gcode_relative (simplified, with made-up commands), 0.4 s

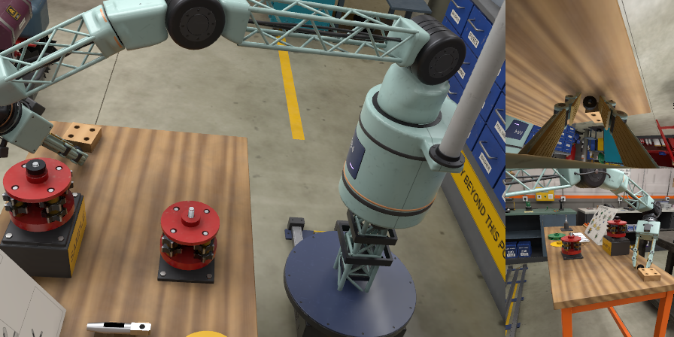R 924 152 30, -41 -50 -76, 77 -63 0, 47. Camera 615 1255 924, -11 -77 -63, -99 4 13

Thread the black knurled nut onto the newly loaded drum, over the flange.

G91 G1 X-0.2 Y0.0 Z-0.3 A-0.1 B0.1 C0.0 S8.2
